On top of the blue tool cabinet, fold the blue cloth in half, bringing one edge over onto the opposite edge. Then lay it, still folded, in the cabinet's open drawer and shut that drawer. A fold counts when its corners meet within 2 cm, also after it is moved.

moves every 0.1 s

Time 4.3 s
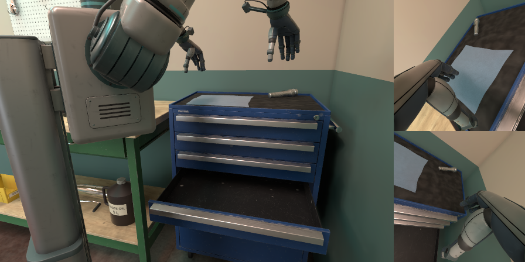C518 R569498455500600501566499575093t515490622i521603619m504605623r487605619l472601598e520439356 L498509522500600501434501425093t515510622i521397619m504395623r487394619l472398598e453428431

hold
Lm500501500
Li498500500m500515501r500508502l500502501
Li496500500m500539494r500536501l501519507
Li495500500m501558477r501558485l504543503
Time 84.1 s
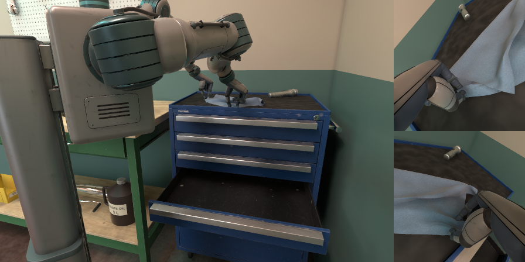C518 R542548507491596525597503524008t516526622i516562622m506536587r491532579l482532570e522487403 L511548565500600500412500452000t516458619i516443621m507468570r492471564l483469557e463456488

L500507501
R501506502499500500500i500499500 Lt503474487
Ri500496499 L501507501i505528487
hold
Ri500496499 L501506501
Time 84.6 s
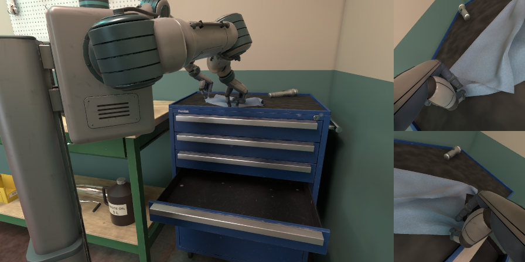C518 R542548507491596525597503524007t516526622i516560622m506536587r491532579l482532570e522487403 L511548565499600500412499452000t516456620i517442622m507468570r492471564l483469557e463456488

Ri500503500
Ri499505501 L500507501
Ri499507501
R501506502499500501500t500508498i500499500m500500499r500499498l500500499 L501506501
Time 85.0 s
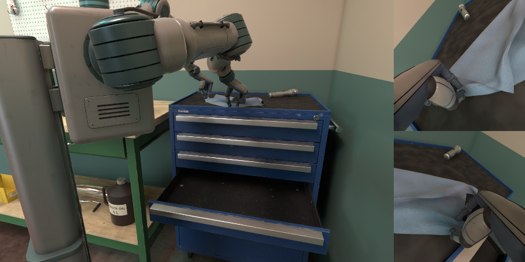C518 R542548507491596525597503524008t516526622i516562622m506536587r491532579l482532570e522487403 L511548565499600500412499452000t516456620i517441622m507468570r492471564l483469557e463456488

Rt501520494i502486496m500498496r500499496l501500497
Rt502529488i504476491l502499496 L501507501
Rt502524490i504478492m500498496r500499496l502499496
Rm501498496r500499496l502499496
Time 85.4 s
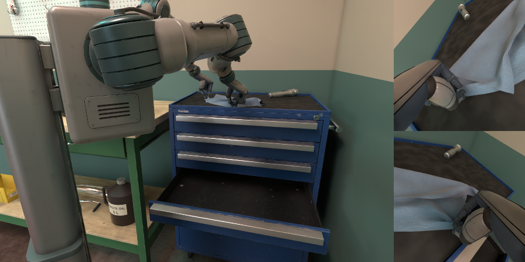C518 R542548507490597524597504524000t517539618i519553620m506534583r491531575l483531566e522487403 L511548565499600500412499452000t516456620i517441622m507468570r492471564l483469557e463456488

R500504502m501498496r500499496l501499496 L500506500
R500506501t503524490i504478489m501499496r500499496l501499496
Rt503525489i504476488m500499496r500499496l501499496
Ri505476488m500499496r500499496 L500507501
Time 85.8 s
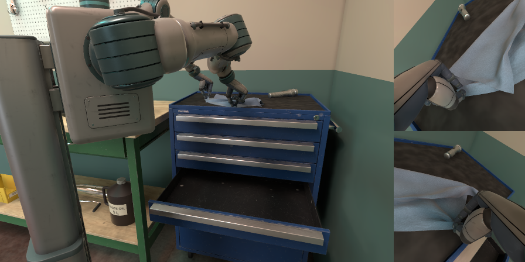C518 R542548507490596524597504524000t516541619i517554620m507533579r492529571l484530561e522487403 L511548565499600500412499452000t516456620i517441622m507468570r492471564l483469557e463456488

R501506501t503525489m500499496r500499496l500500498
Rm500499496r500499496
Ri505474487m500499496r500499496l500501499
R501506502t504525487m500499496r500500496l500501499
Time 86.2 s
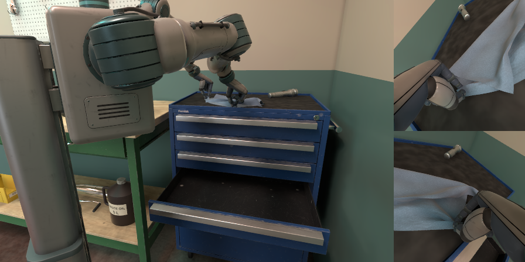C518 R542548507490596524597504524000t515542620i517555621m507532575r492528567l483530558e522487403 L511548565500600500412500452000t516456620i517441622m507468570r492471564l483469557e463456488

Rm500499496
Rm500500496r500500497l500501499
Rr500500497
hold
Rm500500499r500501498
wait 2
R502498501 L500500501
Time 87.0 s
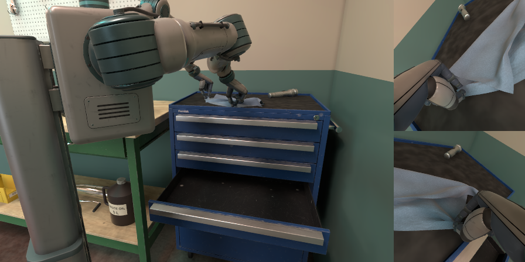C518 R542548507490597524597504524000t515542620i517555621m507532570r492529564l483531556e522487403 L511548565499600500412499452000t516456620i517441622m507468570r492471564l483469557e463456488

R502490501 L500492501
R501482502t503522489i504476489 L501483501
R499479500t502514495i503484494m500500499l501500500 L500478499
R499481499t502510497i502488496 L499480498
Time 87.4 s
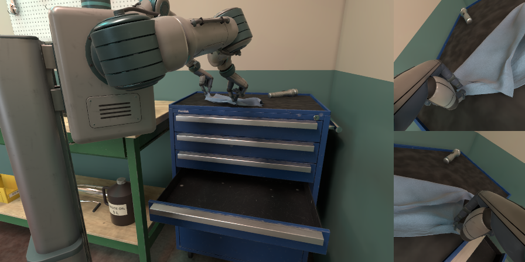C518 R542541507490597524597504524000t516544620i520554621m507532570r492529564l483531556e521484403 L511541565499600499412499452000t516456620i517441622m507468570r492471564l483469557e463453486

R500486499t501510496i500487495 L499486499
R501494500t501511496i499487495
R501499501t502515494i502485494l500500501
Rt503519492i503481492 L500501501
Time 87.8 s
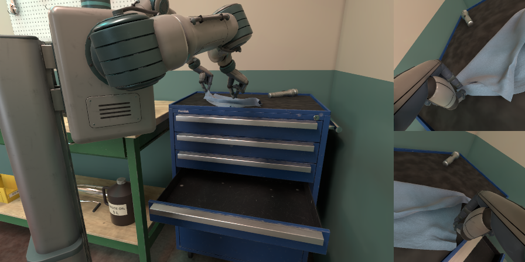C518 R542538507490597524597505524000t514543621i517553620m507532570r492529564l483531556e521482402 L511539565499600499412499452000t516456620i517441622m507468570r492471564l483469557e462452485

Rt504521490i504478490
Rt505525487i505476488l501500501
R500500500t504525488i503478489m500500501 L500500500
Rt505523489i504480490
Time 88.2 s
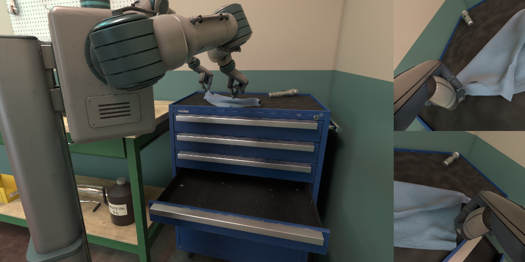C518 R542538507490597524597504524000t513543621i518551620m507533570r492529564l483531556e521482402 L511538565499600499412499452000t516456620i517441622m507468570r492471564l483469557e462452485

Rt504515494i503488495m500499498r500499497l500500498
Rt503506498i502496498l500500497
R500499501t502503499i500498499m500499499r500499498l500500499 L499500501
R499496503502502500500t501495500i494506501m500500502r499500503l500500502 L497502504
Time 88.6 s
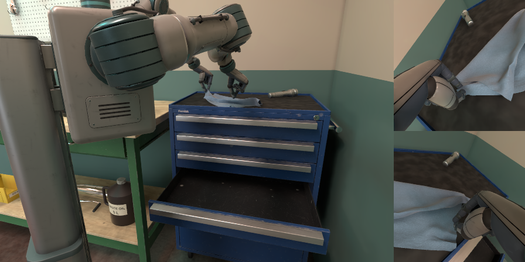C518 R542538508490596524597505523000t513544621i521551620m506533570r492528562l483531554e521482402 L511538565499600499412499452000t516456620i517441622m507467570r492471564l483469557e462452485

R498493506504504499500t501485501i496514503m500500508r499501507l500500508 L494504508
R498491509505505499500t502481501i497519503m500503515r499502510l500501514 L493505511
R498491509505504499500i497516503m500504511r500501508l500501509 L493504512
R498492507504504499500t500492500m500503509r500501504 L494504509
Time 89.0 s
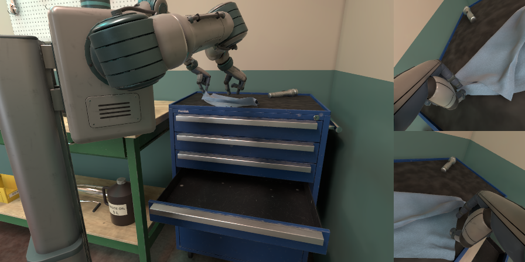C518 R541534511493595531598502517012t514526622i517570623m507535583r492530573l482531565e519481404 L507540570499600499412499452000t516456620i517441622m507467570r492471564l483469557e461454488

R499494505503503500500i498502500r500501503l500501502 L496503506
R499497503r500501503l500501502
R500499501l500501502
Rt501501500r500501503l500501502 L500500500
Rl500500504
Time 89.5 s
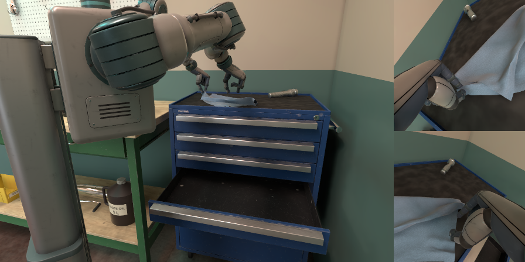C518 R541533512493594533599502515012t515525622i515570623m507536586r492531577l482533568e517480405 L507541571499600499412499452000t516456620i517441622m507467570r492471564l483469557e460455489

hold
hold
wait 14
R494506499502502500500
R488513498503504500500
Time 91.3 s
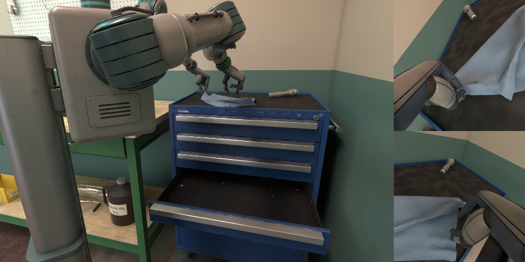C518 R539534512493593535599502513012t515526622i515570623m507536586r492531578l482532571e518480404 L507541571499600499412499452000t516456620i517441622m507467570r492471564l483469557e460455489

R483518497504505500500
R480520497505506500500e500500500
R483520497504505500500e500503501
R488517498503504500500e499504502
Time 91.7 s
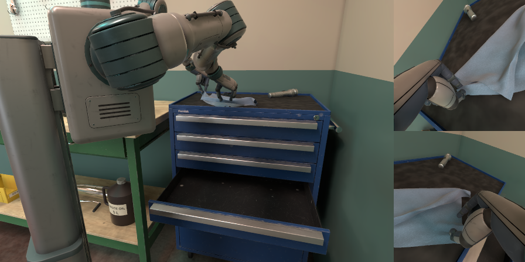C518 R533542511496591541600501506012t515526622i515570623m507536586r492531578l482532571e518480404 L507541571499600499412499452000t516456620i517441622m507467570r492471564l483469557e460455489

R494515499
R498513500
R500507500
R500502500
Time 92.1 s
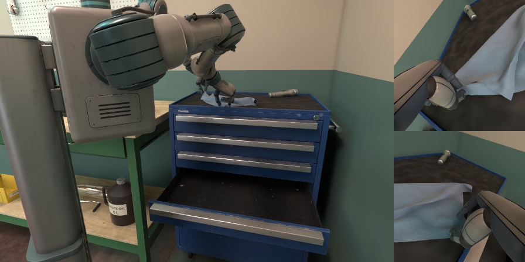C518 R532547511497591542600501505012t515526622i515570623m507536586r492531578l482532571e517482405 L507541571499600499412499452000t516456620i517441622m507467570r492471564l483469557e460455489

R500500500
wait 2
R500501500
R500503500
R500504500
R500504500i500499500
